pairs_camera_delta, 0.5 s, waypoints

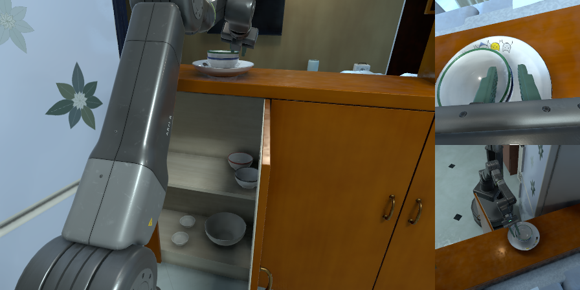R 74 -334 974, 4 19 98, 96 27 -9, 28. Camera 634, 1 -91 -41

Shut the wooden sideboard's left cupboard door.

position x=+1 y=-13 z=-42 rotation rx=-0.8 ry=-0.1 rz=+0.2
